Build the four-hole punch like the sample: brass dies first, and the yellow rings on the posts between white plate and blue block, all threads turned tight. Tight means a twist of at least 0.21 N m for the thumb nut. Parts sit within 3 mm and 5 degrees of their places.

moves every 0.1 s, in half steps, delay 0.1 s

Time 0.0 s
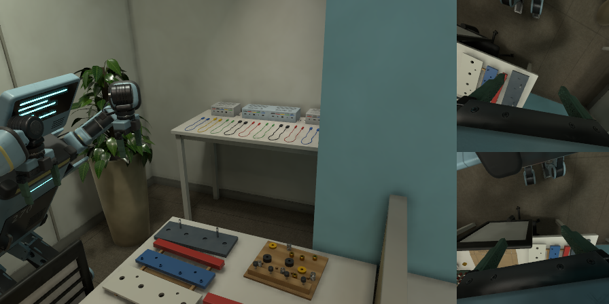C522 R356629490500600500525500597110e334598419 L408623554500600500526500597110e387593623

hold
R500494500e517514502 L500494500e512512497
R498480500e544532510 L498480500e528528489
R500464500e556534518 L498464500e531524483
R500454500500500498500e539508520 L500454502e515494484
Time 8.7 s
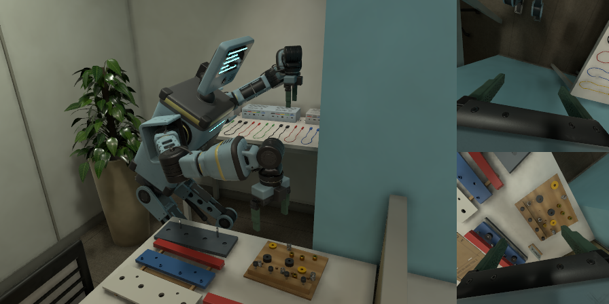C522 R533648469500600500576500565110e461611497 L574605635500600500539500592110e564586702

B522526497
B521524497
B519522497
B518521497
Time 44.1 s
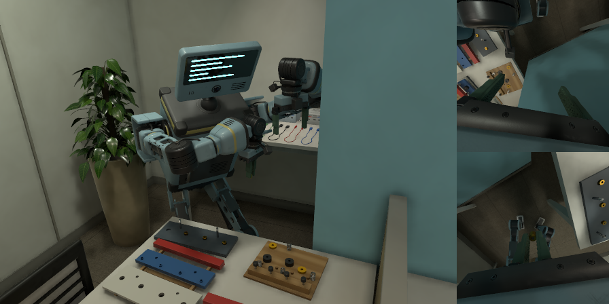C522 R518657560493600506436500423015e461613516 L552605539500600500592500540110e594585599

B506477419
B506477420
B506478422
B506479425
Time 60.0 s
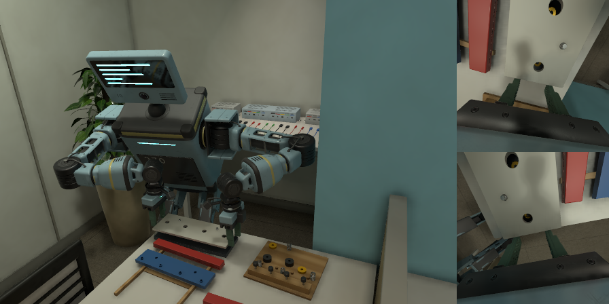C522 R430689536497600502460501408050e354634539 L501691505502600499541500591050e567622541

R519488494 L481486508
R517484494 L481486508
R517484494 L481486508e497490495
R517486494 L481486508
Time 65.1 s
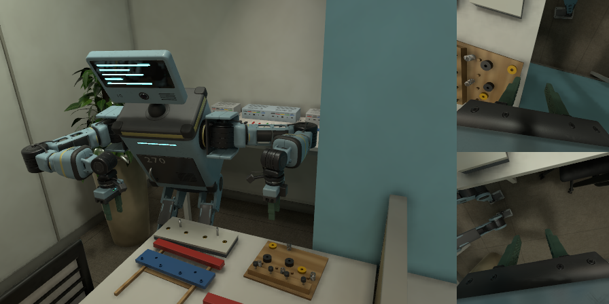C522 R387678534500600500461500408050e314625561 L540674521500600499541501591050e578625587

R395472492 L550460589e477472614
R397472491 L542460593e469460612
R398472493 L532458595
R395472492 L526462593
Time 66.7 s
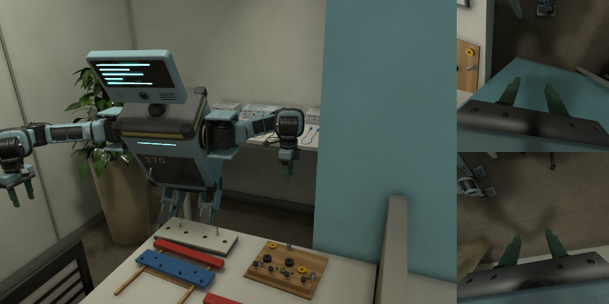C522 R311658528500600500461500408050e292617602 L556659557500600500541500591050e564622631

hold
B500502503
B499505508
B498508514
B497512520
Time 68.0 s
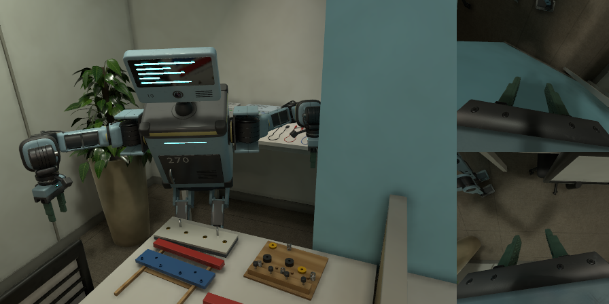C522 R358658501500600500484500401050e319617571 L589659588500600500518500598050e579622659

B490535558
B490536560
B490537562
B489538563
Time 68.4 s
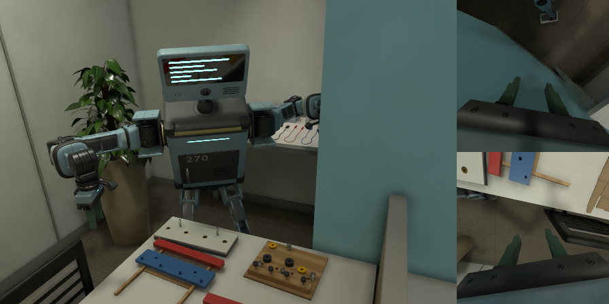C522 R392658490500600500500500400050e345617551 L606659612500600500502500600050e585622683

B489538564
B489537564
B490537563
B490537561
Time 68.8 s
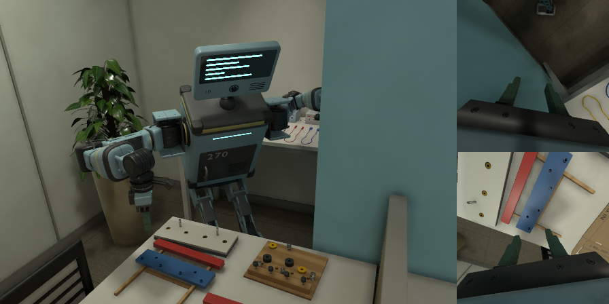C522 R441658484500600500522500402050e378617535 L623659649500600500480500598050e587622711

B490536560
B490534558
B491533555
B492531552
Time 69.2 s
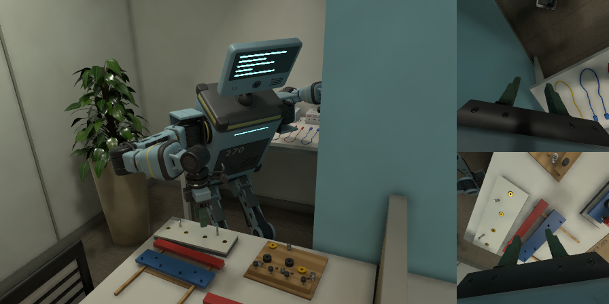C522 R482658487499600500539500408050e411617525 L631659683500600500463500593050e584622738

B492529549
B493527545
B494524540
B495521535
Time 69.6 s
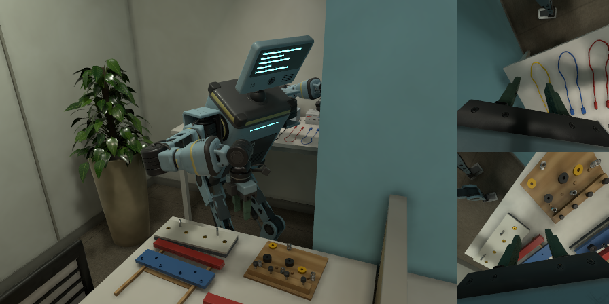C522 R513658495499600500552500415050e439617522 L633659710500600500449500586050e578622758

B495518531
B496515525
B497512519
B498509514
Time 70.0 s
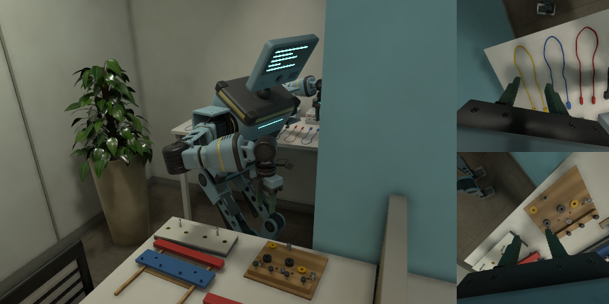C522 R532658502499600500559500420050e457617523 L632659727500600500442500582050e573622771

B499505509
hold
hold
hold
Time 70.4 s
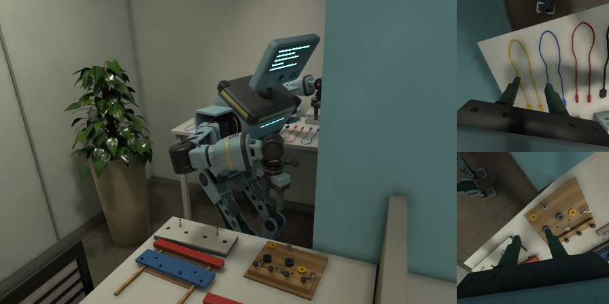C522 R536658503500600500561500421050e463617523 L631659731500600500440500580050e571622775

hold
hold
R500514500500500500486
R500532500
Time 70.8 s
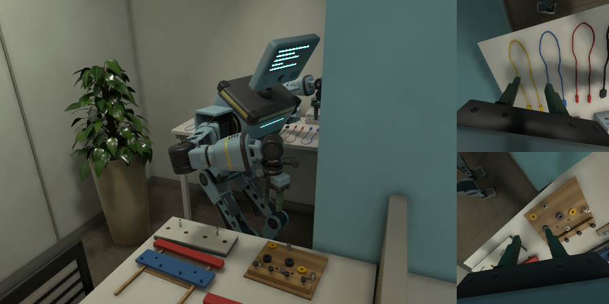C522 R536658503500600500561500421050e463617523 L631659731500600500440500580050e571622775

R500556500
R500576500
R500588500
R500590500
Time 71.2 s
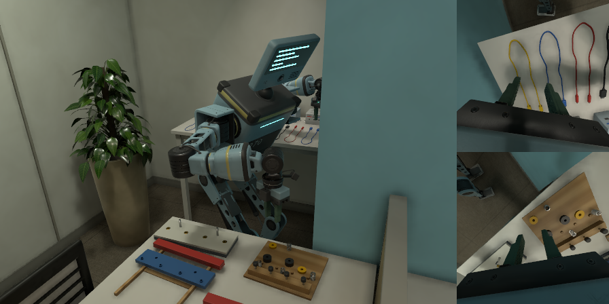C522 R536672503499600500561500421036e462621523 L631659731500600500440500580050e571622775

R502588500
R502582500
R500562500
R500540500e502504500
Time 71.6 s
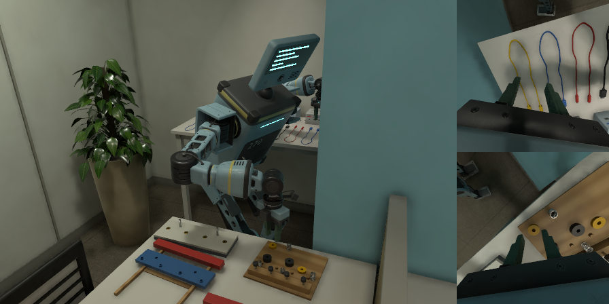C522 R536691504499600500561501421036e462627523 L631659731500600500440500580050e571622775

R500518500
R500504500
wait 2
R500506498
R499514496
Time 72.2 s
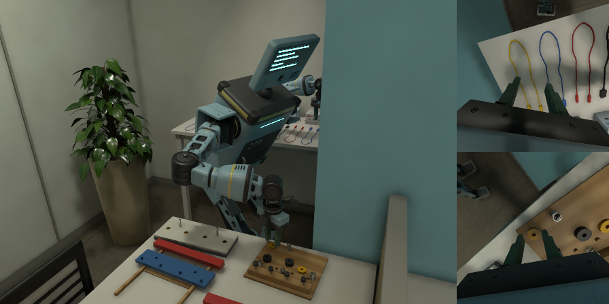C522 R536694504500600500561500421036e462627523 L631659731500600500440500580050e571622775

R499518496
R500516498
R500510500
hold
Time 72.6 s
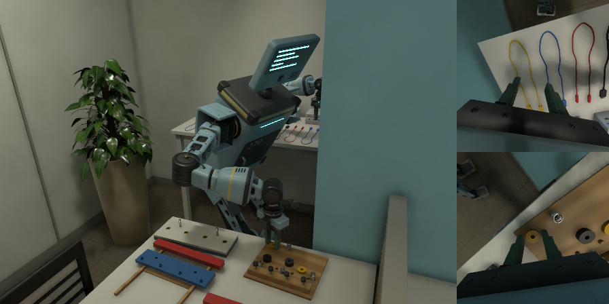C522 R536698503500600500561500421036e463628523 L631659731500600500440500580050e571622775

hold
R500500500500500500479
hold
hold
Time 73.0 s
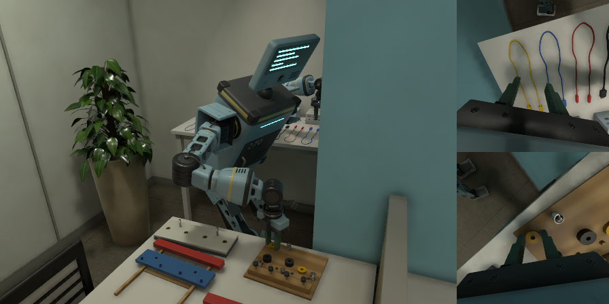C522 R536698503500600500561500421028e463628523 L631659731500600500440500580050e571622775

hold
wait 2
R500480500
R494462501
R468464512
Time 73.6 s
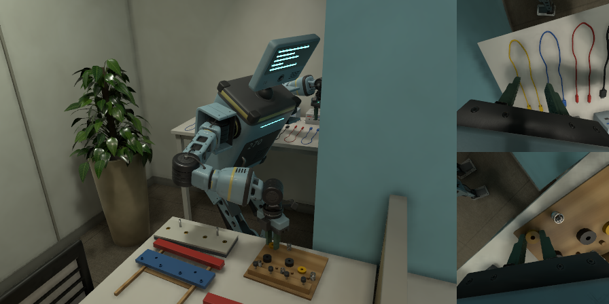C522 R536697503500600500561500421027e463628523 L631659731500600500440500580050e571622775

R437474521
R416476528
R407476532
R405474532
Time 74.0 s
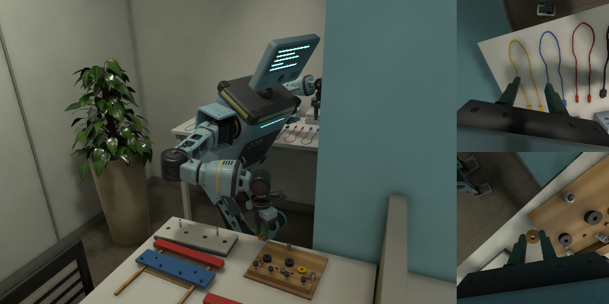C522 R524690507500600500561500421027e450625528 L631659731500600500440500580050e571622775

R405474532
R404476531
R402480531
R403488533e425482581
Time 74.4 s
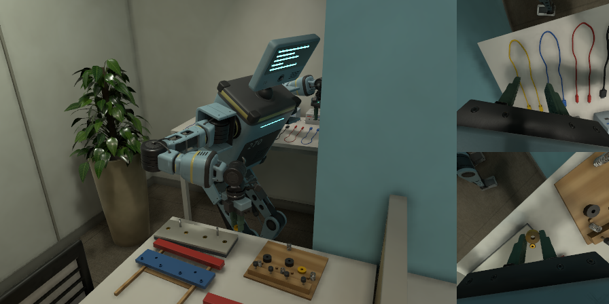C522 R503684514500600500561500421027e431620542 L631659731500600500440500580050e571622775

R403494533e430486588
R403498533e439486592
R401500531e443484600
R401500531e452484602
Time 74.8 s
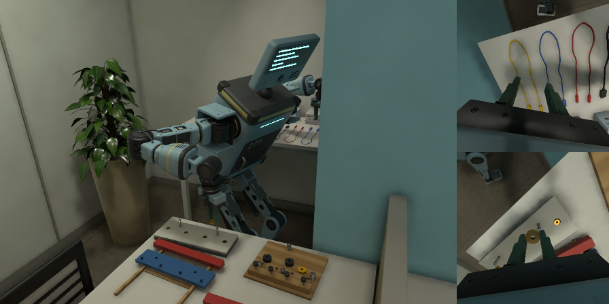C522 R482682521500600500561500421027e416616561 L631659731500600500440500580050e571622775

R403500533e462482601
R403500533e472484599
R406500530e479488593
R427500523
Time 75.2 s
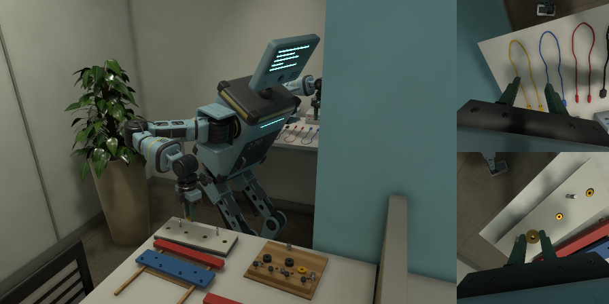C522 R460682528500600500561500421027e407613584 L631659731500600500440500580050e571622775

R454500515
R477500507
hold
hold
